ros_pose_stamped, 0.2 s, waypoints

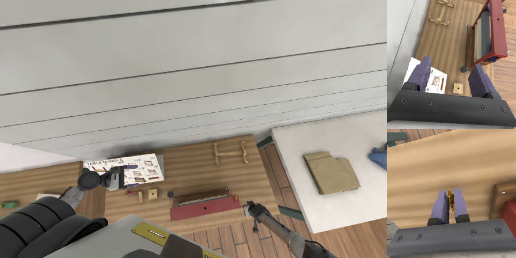R 192 -373 55, 0 0 -100, -49 87 0, 13. L 145 291 410, 41 -71 -57, -86 -50 0, 70. Base. Camera 213 19 1102, 34 13 -93, 35 -94 0
right_pose: {position: {x: 0.1919, y: -0.3731, z: 0.0548}, orientation: {x: -0.252, y: 0.968, z: -0.002, w: 0.000}}
right_gripper: {position: 0.0128}
left_pose: {position: {x: 0.1454, y: 0.2913, z: 0.4098}, orientation: {x: 0.769, y: -0.442, z: 0.401, w: 0.229}}
left_gripper: {position: 0.0697}
base: {forward: 0.0000, left: 0.0000, turn_left: 0.000}

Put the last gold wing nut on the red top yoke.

right_pose: {position: {x: 0.1916, y: -0.3728, z: 0.0547}, orientation: {x: -0.252, y: 0.968, z: -0.002, w: 0.000}}
right_gripper: {position: 0.0001}
left_pose: {position: {x: 0.1451, y: 0.2916, z: 0.4098}, orientation: {x: 0.769, y: -0.443, z: 0.401, w: 0.229}}
base: {forward: -0.0060, left: 0.0100, turn_left: -0.023}
